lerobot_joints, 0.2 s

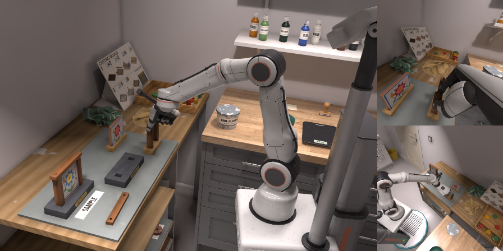R joints 27 11 114 -72 43 117, 563 -379 149, 40 -13 -91, -23 -97 4, 1, tips 22 49 176, 23 81 178, 9 62 98, -14 57 86, -30 57 77. Torso joints 501. Base. Camera 350 1090 981, 3 -87 -48, -100 -6 6
{"j1.pos": 27.3, "j2.pos": 11.2, "j3.pos": 114.5, "j4.pos": -72.0, "j5.pos": 43.2, "j6.pos": 117.5, "grip.pos": 1, "thumb_x.pos": 21.9, "thumb_y.pos": 48.6, "thumb_z.pos": 176.4, "index_x.pos": 22.7, "index_y.pos": 80.8, "index_z.pos": 177.9, "middle_x.pos": 8.9, "middle_y.pos": 61.8, "middle_z.pos": 97.6, "ring_x.pos": -13.8, "ring_y.pos": 57.0, "ring_z.pos": 86.5, "little_x.pos": -29.6, "little_y.pos": 56.9, "little_z.pos": 77.5, "t1.pos": 501.4, "forward.pos": 0.0, "left.pos": 0.0, "turn_left.pos": 0.0}

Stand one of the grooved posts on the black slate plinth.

{"j1.pos": 27.3, "j2.pos": 11.2, "j3.pos": 114.5, "j4.pos": -72.0, "j5.pos": 43.2, "j6.pos": 117.5, "grip.pos": 0, "thumb_x.pos": 22.7, "thumb_y.pos": 59.7, "thumb_z.pos": 173.1, "index_x.pos": 24.5, "index_y.pos": 70.1, "index_z.pos": 174.2, "middle_x.pos": 8.9, "middle_y.pos": 61.8, "middle_z.pos": 93.6, "ring_x.pos": -13.8, "ring_y.pos": 58.2, "ring_z.pos": 82.5, "little_x.pos": -29.7, "little_y.pos": 57.9, "little_z.pos": 74.6, "t1.pos": 501.4, "forward.pos": 0.0, "left.pos": 0.0, "turn_left.pos": 0.0}
